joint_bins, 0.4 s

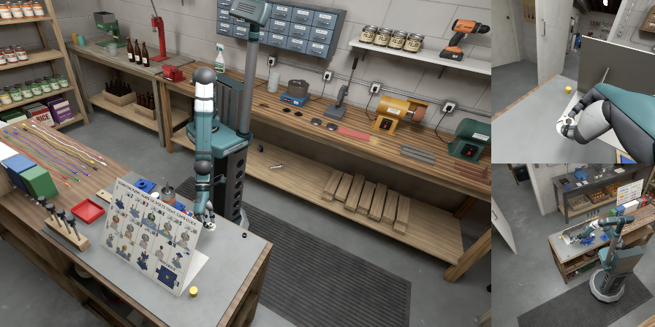R joints -50 36 118 -19 42, 408 461 138, -14 45 -88, 95 30 0, 8, tips 15 30 124, 16 62 125, 7 44 65. Torso joints 675. Base. Camera 857 1003 1008, -60 -52 -61, -70 70 9

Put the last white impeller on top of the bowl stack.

153 83 164 138 128 0 128 128 128 128 128 128 128 129 127 128 128 128 128
